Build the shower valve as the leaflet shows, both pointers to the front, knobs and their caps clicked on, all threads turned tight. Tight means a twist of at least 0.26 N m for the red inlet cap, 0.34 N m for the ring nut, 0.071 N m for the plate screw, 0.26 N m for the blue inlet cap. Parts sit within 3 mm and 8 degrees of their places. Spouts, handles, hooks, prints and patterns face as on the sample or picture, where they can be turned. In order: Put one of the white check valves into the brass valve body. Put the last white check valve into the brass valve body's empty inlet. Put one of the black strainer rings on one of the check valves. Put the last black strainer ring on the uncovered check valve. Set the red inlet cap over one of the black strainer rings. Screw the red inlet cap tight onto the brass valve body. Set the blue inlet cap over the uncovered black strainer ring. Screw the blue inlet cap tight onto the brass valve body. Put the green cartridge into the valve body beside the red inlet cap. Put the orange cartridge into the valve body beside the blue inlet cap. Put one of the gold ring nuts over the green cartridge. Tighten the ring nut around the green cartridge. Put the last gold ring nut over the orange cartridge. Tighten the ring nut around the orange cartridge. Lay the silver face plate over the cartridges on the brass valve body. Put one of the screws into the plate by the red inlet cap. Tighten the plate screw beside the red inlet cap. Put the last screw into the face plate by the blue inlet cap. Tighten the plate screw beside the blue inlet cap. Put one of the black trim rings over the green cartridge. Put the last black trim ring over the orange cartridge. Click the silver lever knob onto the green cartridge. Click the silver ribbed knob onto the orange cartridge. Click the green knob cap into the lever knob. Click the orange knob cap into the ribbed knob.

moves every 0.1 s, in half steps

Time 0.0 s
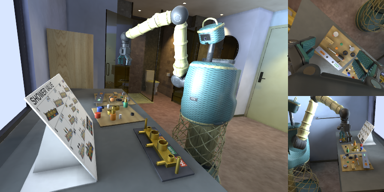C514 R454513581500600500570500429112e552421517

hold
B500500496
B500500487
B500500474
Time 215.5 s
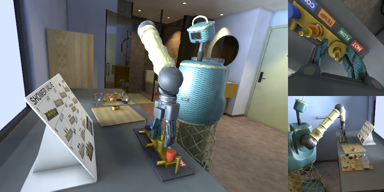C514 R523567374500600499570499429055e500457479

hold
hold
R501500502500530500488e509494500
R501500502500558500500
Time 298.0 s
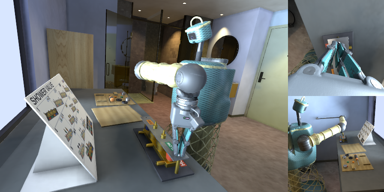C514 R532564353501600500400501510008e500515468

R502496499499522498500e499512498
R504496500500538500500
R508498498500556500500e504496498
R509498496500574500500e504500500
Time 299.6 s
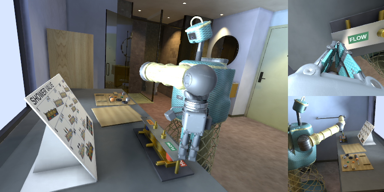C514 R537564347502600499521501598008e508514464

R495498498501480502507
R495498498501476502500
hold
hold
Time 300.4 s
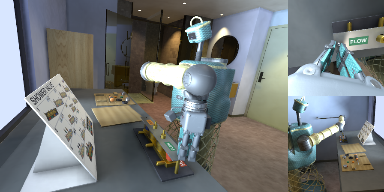C514 R536564347501600499510501599015e510514463

hold
hold
R501500502500514500485
R499500503500532500500e496500502
R495500504500550500500
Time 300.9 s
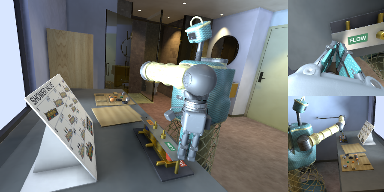C514 R536564347501600499518501598010e509514464

R493500508500564500500
R493500517500582500500
R493500523502596499500e481486511
R495500522503600501500e485488510
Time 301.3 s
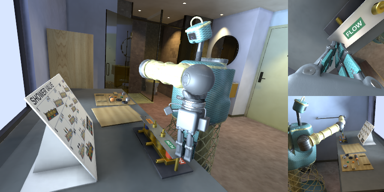C514 R536564347501600498565501576008e507511465

R501500520503598501500e488488508
R505500520504598498500e491488509
R504500518504598498500e495486507
R505500515503598501500e496486506
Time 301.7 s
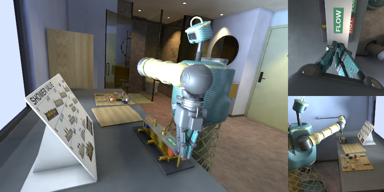C514 R536564351500600498600500502007e505508467

R509500514503598501500e500484504
R513500514502598499500e501484502
R515500508502598499500e506484499
R518500505502600499500e512484497
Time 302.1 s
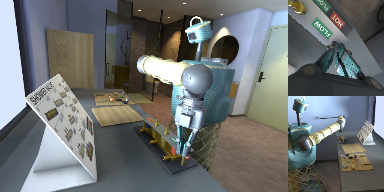C514 R537564353499600499575500434007e504504469

R523500498502602499500e518484496
R526500494501602497500e520488490
R526500490499604498500e521486492
R519502489500606500500e522488491
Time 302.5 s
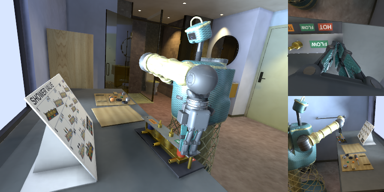C514 R540564353500600500517500402007e508501468

R515502486499604498500e521490492
R512502483499600498500e518498491
R509500482500596500500e512516492
R507500483500586500500e504534489
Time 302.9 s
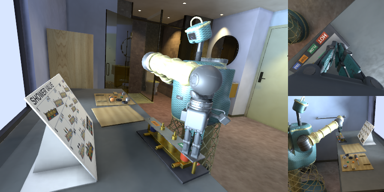C514 R542564351500600501438501422007e511501466

R504500485500570500500e500538491
R502500490497540499500e496524495
hold
hold
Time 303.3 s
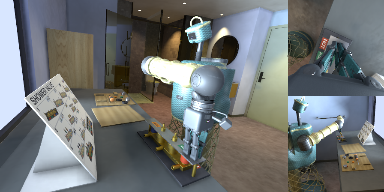C514 R543564350501600501416501446007e510506465

hold
Re497508499
Re494524496
R502498495e492532497
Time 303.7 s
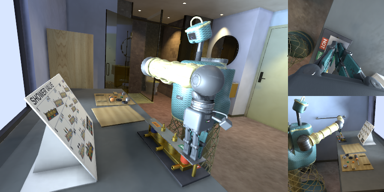C514 R543564350500600501416501446007e510508464

R500498496499494498510e495526498
R500498500499462498507
R499498507497428499500
R497500512497408499500e478506510
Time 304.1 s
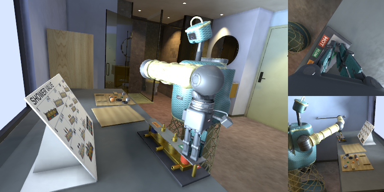C514 R542564350500600500428501431015e508510465

R497500517500398500500e478514510
R494498516500396500500e483508506
R494498512502396499500e486506509
R492500506502398499500e490508507
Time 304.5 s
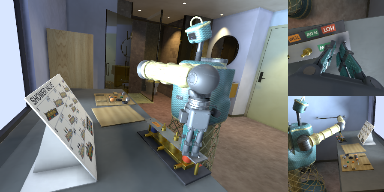C514 R540564353500600500505500400015e504512467

R491500504500400500500e492508502
R487498502500400500500e493508503
R487498500500400500500e495508503
R488500499500400500500e497508499
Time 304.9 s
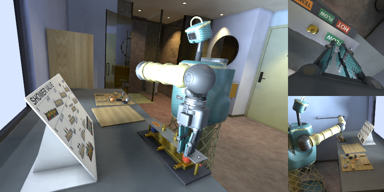C514 R538563353500600500572500431015e503514467

R489500496500402500500e498510501
R490500494498404501500e501508497
R493500490498406501500e506502495
R495498489500406500500e509504496
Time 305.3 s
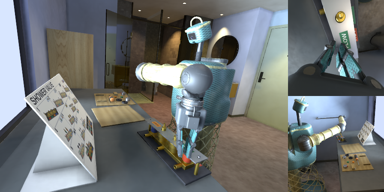C514 R536564352500600499600500498015e503516467

R497498488500404500500e512506492
R497500488498404501500e511506490
R499500489498404501500e510506493
R501500488498404501500e512504492
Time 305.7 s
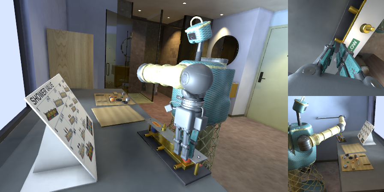C514 R535564349501600499576500565015e505517465

R506500488498402501500e514504491
R508500489500402500500e516504492
R509500491500402500500e514506493
R510500493498400501500e512502492
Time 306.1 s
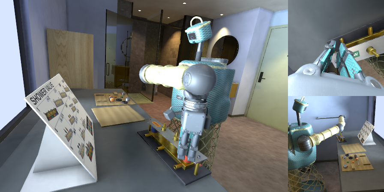C514 R536564347501600499521501598015e509518463

R511500495498400501500e509502496
R512498497500402500500e511486499
R509498500500404500500e506484499
R505498502498436501500e498496501
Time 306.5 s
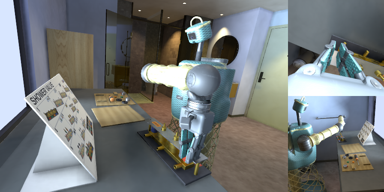C514 R539564346501600500440501580015e511516462

R500500500
R498500501500496500500
hold
hold
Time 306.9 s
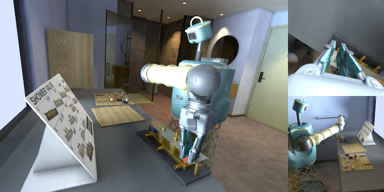C514 R539564346501600499432501573015e511516463

R499500498500504500485
R497500499500516500500e503484501
R497500499500526500500e504466505
R496498500500520500500
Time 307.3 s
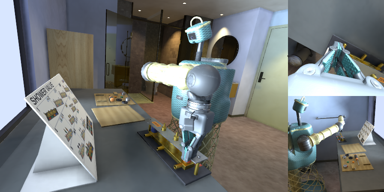C514 R538564346501600499440501580000e511513463

hold
hold
hold
hold
R500500500500500500514
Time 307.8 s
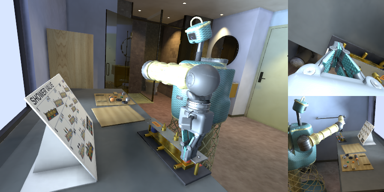C514 R538563346501600499443501582000e511512463

hold
hold
hold
hold
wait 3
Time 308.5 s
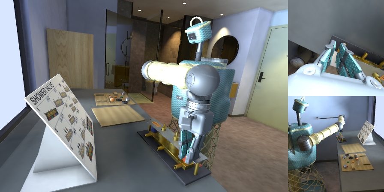C514 R538564346501600499443501582014e511512463

R495498504500462500500
R492498506500422500500
R488498503500408500500e493506503
R489500501499404498500e493510503
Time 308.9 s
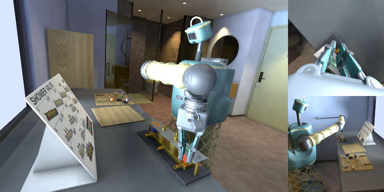C514 R536563347501600500408501539014e510512463

R491502500499414498500e495508503
R491502500498430501500e496510500
R496500500498458501500e497504499
R498500501500484500500
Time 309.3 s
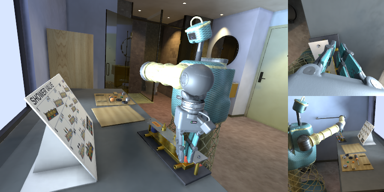C514 R535564346502600499400502497014e509514464

hold
R500500500
R500500500500502500486
R503500501500514500500
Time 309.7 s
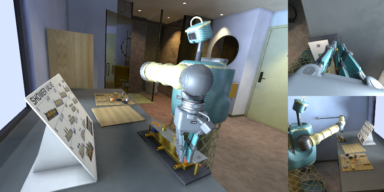C514 R535564346502600500400502498002e509514464

R504500500500530500500
R507500501500548500500e500498500
R509500500500562500500
R511500499500578500500
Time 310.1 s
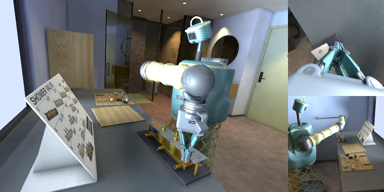C514 R536564347502600499405502530000e509513464

R511498499500588500500e505492497
R508498498502568499500e507502497
R504500498502530499500
R500500500500506500500
